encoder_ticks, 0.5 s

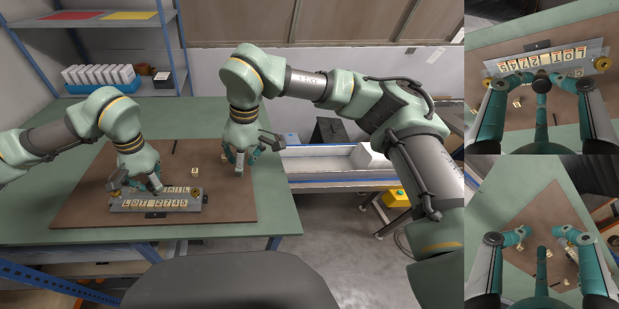R joints 94 21 -79 108 -127 126 115, 435 -48 1064, 0 0 -100, -32 95 0, 38, tips 0 -27 146, 23 14 147, -23 13 147. L joints 79 45 -71 120 -139 130 132, 427 204 1001, 0 0 -100, -27 96 0, 30, tips 0 23 147, 20 -11 146, -19 -12 146. Torso joints 393. Base. Head -3 45. Camera 108 -4 1430, 70 -4 -71, -6 -100 0
3115,2287,1153,3277,601,3479,3359,38,0,-27,146,23,14,147,-23,13,147,2949,2557,1242,3410,472,3532,3549,30,0,23,147,20,-11,146,-19,-12,146,393,0,0,2048,2009,2558

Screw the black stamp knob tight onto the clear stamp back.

3115,2287,1153,3277,601,3479,3358,38,0,-26,146,23,14,147,-23,14,147,2995,2566,1180,3411,528,3464,3248,15,0,19,145,15,-9,145,-17,-10,145,393,0,0,2048,2009,2558
